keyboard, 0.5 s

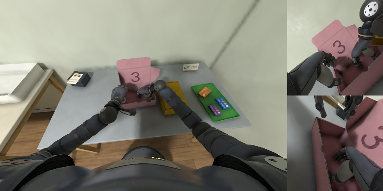R -2 615 405, 0 100 1, -86 -1 52, 51, tips 15 14 124, 21 79 125, 4 80 125, -12 81 122, -27 83 110. L -117 502 354, 5 86 50, -9 50 -86, 53, tips 15 -13 124, 21 -82 125, 4 -80 125, -13 -81 122, -28 -83 110. Base. Head 0 55. Camera 1392, 0 82 58, 100 0 0

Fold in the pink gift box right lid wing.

R> thumb 0 -3 0 index 0 3 1 middle 0 2 0 L> d1 s5 k1 e1
